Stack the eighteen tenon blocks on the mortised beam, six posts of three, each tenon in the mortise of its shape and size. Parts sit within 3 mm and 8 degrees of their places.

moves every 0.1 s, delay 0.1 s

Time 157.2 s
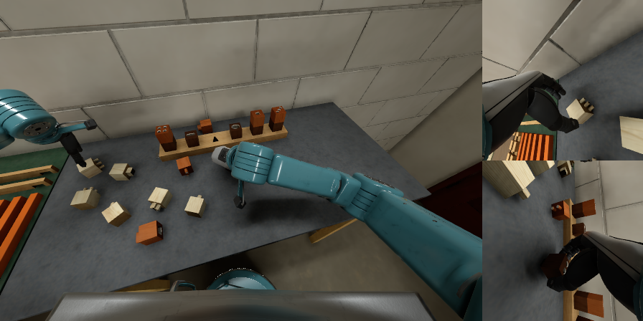C553 R496607325526586543415499552048t515515625i522578626m504578626e573588287 L379598325488598488570500428060t515491625i521416626m504416626e370546247

Rt500504500i500495500m500494500
R500501500t500504500i500495500m500494500
Rt500504500i500495500m500495500
Rt500505500i500495500m500494500
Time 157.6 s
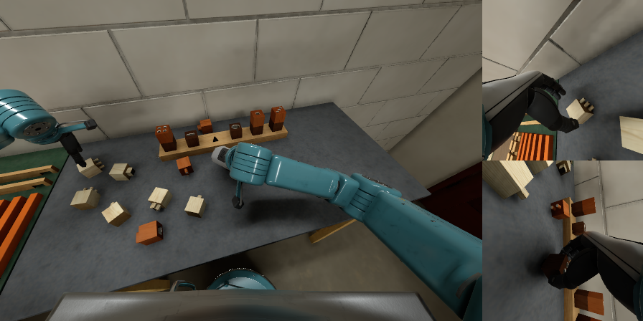C553 R496607325526586543415499553039t515519625i521573625m504572626e572588287 L379598325488598488570500428060t515491625i521416626m504416626e370546247

R500499500t499500500i500494500m500499500
R500496500t500509498i499494499m501497499
R500492500t501520495i499489497m501494497
R500487500t503529492i499485495m501491497
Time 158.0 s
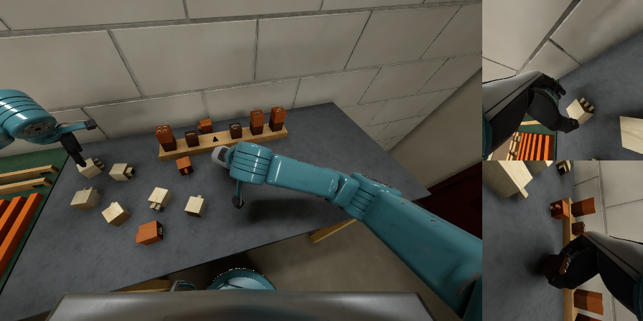C553 R496606325526586543415499553036t515520624i521570626m504570625e572587287 L379598325488598488570500428060t515491625i521416626m504416626e370546247

R500483500m500491497
R500483500i499483495m500490497
R500486500
R500492500
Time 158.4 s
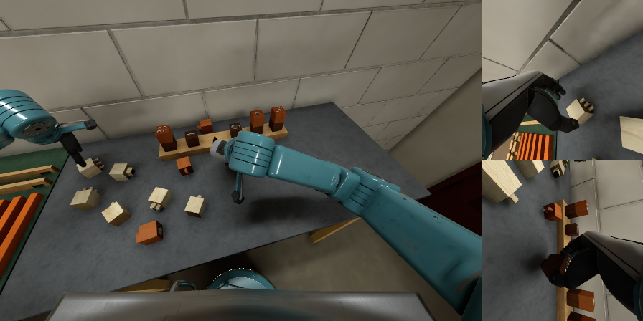C553 R496600325526586543415499553034t515521624i521570625m504570625e571585289 L379598325488598488570500428060t515491625i521416626m504416626e370546247

hold
hold
hold
R496493507500497500500
R491487515500492500500
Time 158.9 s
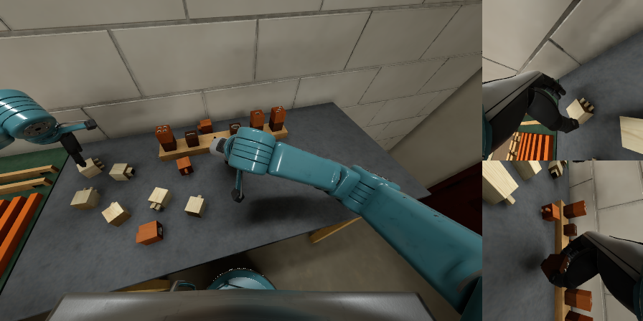C553 R496599325526586543415499553034t516521624i520570625m504570625e570584290 L379598325488598488570500428060t515491625i521416626m504416626e370546247

R486485525500482499500
R482488532499472499500
R481492537499466499500
R480497539500464499500
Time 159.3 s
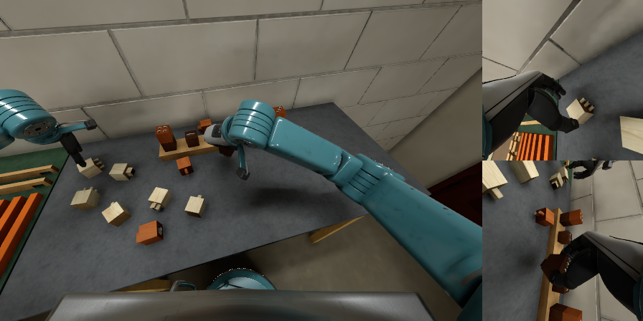C553 R490593334516586548405501531034t516521624i520570625m504570625e570578294 L379598325488598488570500428060t515491625i521416626m504416626e370546247

R480502539500466500500
R481507537500470501500
R486512528500479501500
R491514517501489501500
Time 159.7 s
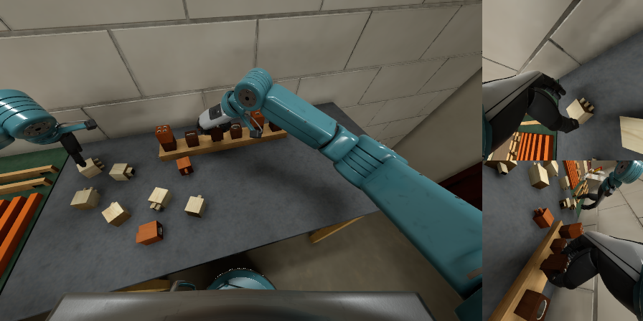C553 R480595352491587549402502479034t516521624i520570625m504570625e563568299 L379598325488598488570500428060t515491625i521416626m504416626e370546247

R496511507501496500500
R499507502
Rt501527493i500483495
hold
